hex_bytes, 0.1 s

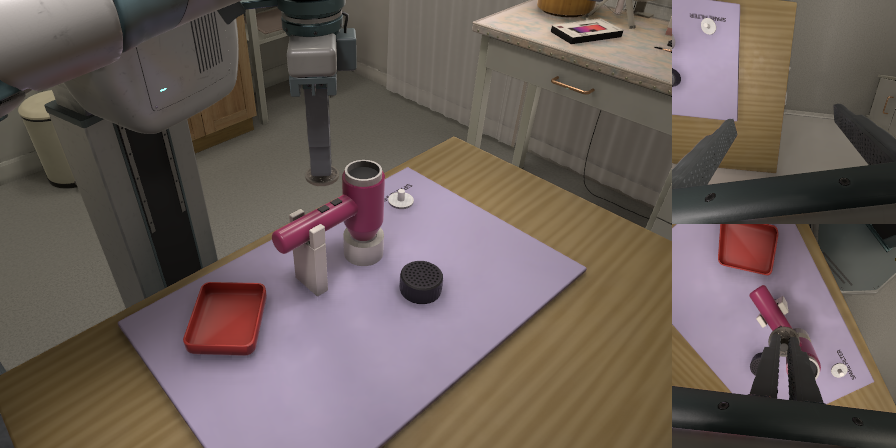R -28 367 573, 1 100 0, 0 0 100, 11. L 364 220 786, 0 100 0, 57 0 82, 128. Camera 568, -2 63 77, 100 3 0

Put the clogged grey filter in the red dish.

8EA75D851800800800FFF800800800800800800000
